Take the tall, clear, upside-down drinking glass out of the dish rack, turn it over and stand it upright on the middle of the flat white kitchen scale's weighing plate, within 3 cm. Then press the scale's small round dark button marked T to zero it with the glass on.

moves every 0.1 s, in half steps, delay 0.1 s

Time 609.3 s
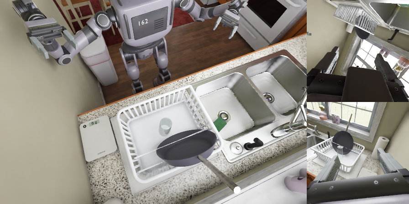C565 R418597343566524428437466430094e370654392 L598652427454517413588524458094e587688520

hold
R509508498
R522522492
R540536483
R555546478
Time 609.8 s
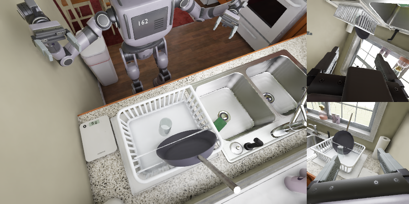C565 R423602341566524429437466430094e372658391 L598652427454517413588524458094e587688520

R569552473502500500500
R580554467504502501500
R587554464508504502500e514506489
R589552465514508503500e516486479
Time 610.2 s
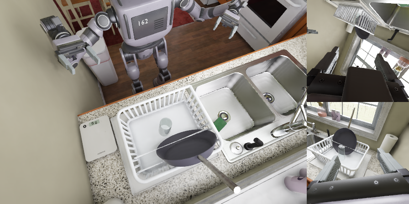C565 R438612335565526428436467430094e375663390 L598652427454517413588524458094e587688520

R591548465520510504500e525470464
R591546463524512505500e549472447
R589546461527514505500e578482436
R591544463529516508500
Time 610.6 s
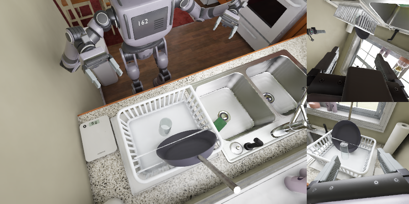C565 R458623327558540429432475431094e382659382 L598652427454517413588524458094e587688520

R593542463529516508500
R591542463529516508500
R589546463529516508500
R587548462531516508500
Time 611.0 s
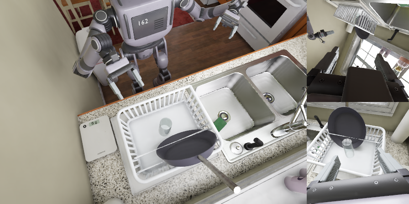C565 R478633319546558433425486435094e403655369 L598652427454517413588524458094e587688520

R583552459529516506500
R581556459527514505500
R573558459526512505500
R561556461522512504500
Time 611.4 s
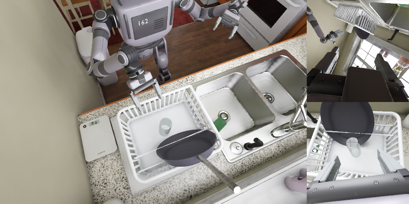C565 R497645310536574443419495442094e425651365 L598652427454517413588524458094e587688520

R548554465518510503500
R534548470512506502500
R523540476508504502500
R514532480506504501500
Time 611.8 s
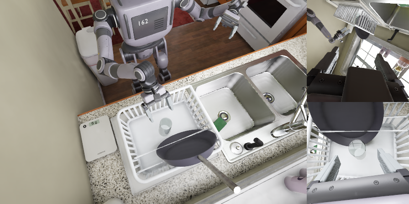C565 R507657303530582450415499447094e438648366 L598652427454517413588524458094e587688520

R509520487504502501500
R503508495
hold
hold
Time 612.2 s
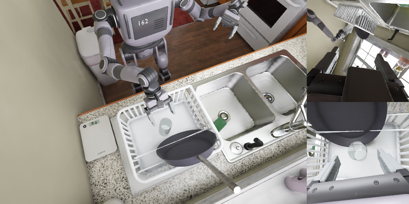C565 R508661301529583452415500448094e441648366 L598652427454517413588524458094e587688520

R500502500
R504516493
R509530485
R514546480
R516552479
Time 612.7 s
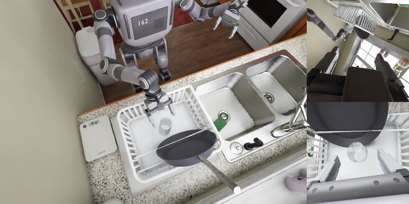C565 R510665299529583452415500448094e443649367 L598652427454517413588524458094e587688520

R514550478
R512542482
R509532485
R506522489500502500500
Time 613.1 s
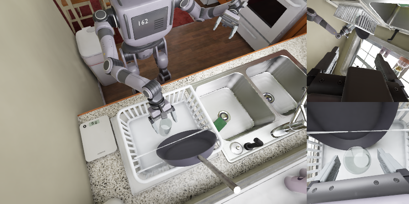C565 R512675295529583452415500448094e446651368 L598652427454517413588524458094e587688520

R503512496
hold
R498500500
R500500500500500500460
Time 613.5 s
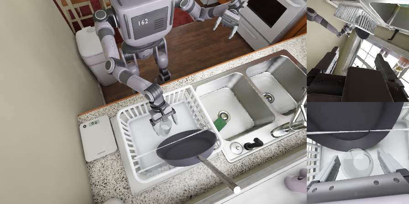C565 R513678294528583452414500449094e447651369 L598652427454517413588524458094e587688520

R500500500500500500460
R500500500500500500460
R500500500500500500462
hold
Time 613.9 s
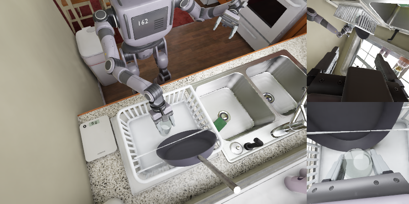C565 R513678294528583452414500449061e447651369 L598652427454517413588524458094e587688520

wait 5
R500480502 L486498487498502500500
R496458507 L469494473496506499500
R496430511e503476496 L455492460496508499500
R495414515 L445490450494508499500
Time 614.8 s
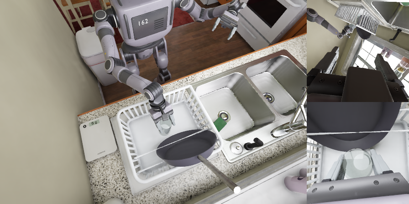C565 R513674294528583452414500449061e447649368 L594651424452515414587523456094e588688519

R495402517500502500500 L434490442492510498500
R490394518500506500500 L427488435492514498500
R489392524500514500500 L424486432492514498500
R489398533500520500500 L422486432492512498500
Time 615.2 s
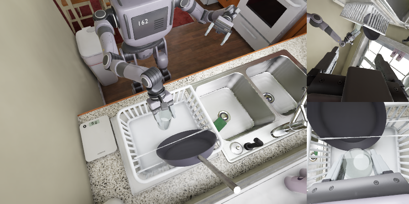C565 R511653298527583451413500451061e448639368 L580649411445512417583520448094e592687512

R485412554500524500500e496456501 L421486433492512498500
R481430574500526500500e473466495 L422486432492514498500e510504416
R476458591500526500500e457474491 L422486432492514498500
R476484599502526500500e453480493 L422486432492512498500
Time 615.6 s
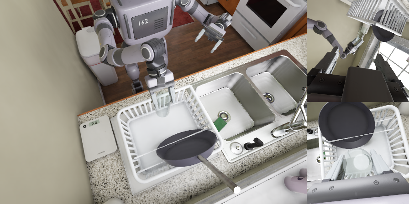C565 R508633309518583447406500467061e446629368 L563646396437509423577515439094e597686497

R477498597502524500500e456478495 L421488433492512500500
R480502590502520500500e465470499 L421488433492512500500
R483506576502516500500e471466502 L421488433490512498500
R486504562502512500500e479468504 L421488433490512498500
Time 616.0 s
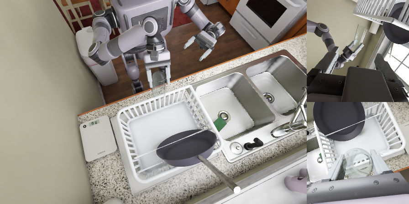C565 R503631330509582444401500484061e437624367 L546644381430505429571511431094e594687476

R489504547502508500500e485472505 L421490433492512498500
R493504533502506500500e489474506 L423492436494512499500
R496502520 L428492441494512499500
L435492448494510499500
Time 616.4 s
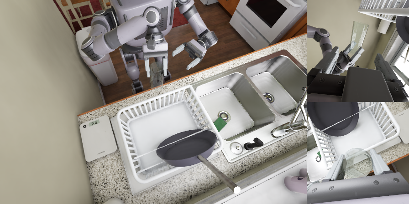C565 R501632341505583444400500492061e433617368 L528642366423502436564505423094e585686456

L445496459494508499500
L454498466496506499500
R502498500 L464498475496504499500
L475498483498504500500
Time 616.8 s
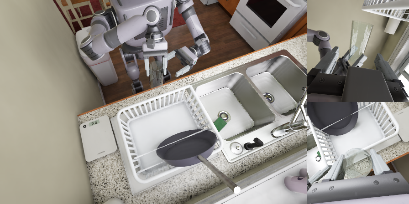C565 R500632342505583444400500492061e433617368 L515641356419500442558501419094e576683444

L487500491
L496500497
hold
hold
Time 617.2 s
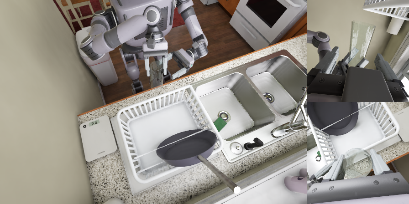C565 R501632342505583444400500492061e433617368 L512641354418500443557500418094e575682442

L484500489
L466500477
L452500466
L445498459e454488464
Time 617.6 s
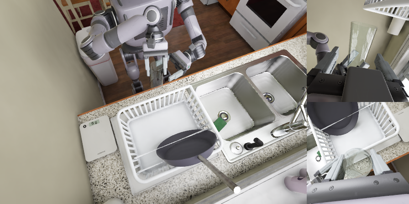C565 R501632342505583444400500492061e433617368 L507641350418500443557500418094e572681440

L447498461
L453500468
L466500477
L477500483
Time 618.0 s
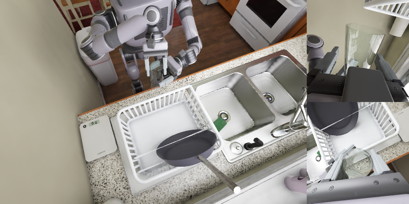C565 R501632342505583444400500492061e433617368 L496641342418500443557500418094e563678433

L490500490
L496500497
hold
L502500502500500500465
L502500500
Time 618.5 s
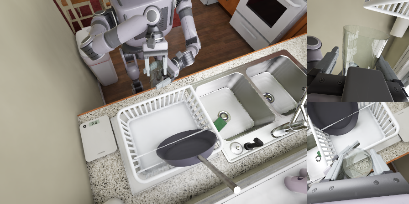C565 R501632342505583444400500492061e433617368 L494641341418500443557500418094e561677431

hold
hold
hold
hold
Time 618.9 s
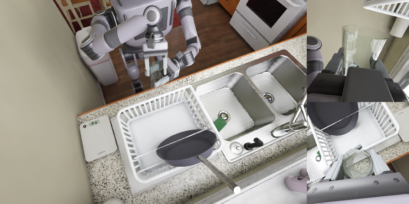C565 R501632342505583444400500492061e433617368 L494641340418500443557500418067e561677431

hold
hold
R500500500500500500525
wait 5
R499492504502500500500
